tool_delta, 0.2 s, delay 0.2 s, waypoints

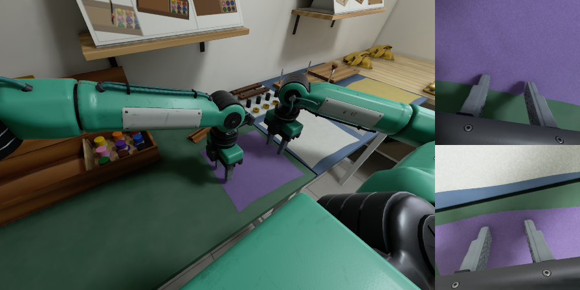R 199 425 434, -1 100 1, 50 1 -87, 44. L 18 421 326, 1 100 0, 49 -1 -87, 46. Base. Head -35 44. Camera 450, 0 70 72, 100 0 0

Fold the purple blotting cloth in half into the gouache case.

R498499500 L498499500 B500500500 E501500
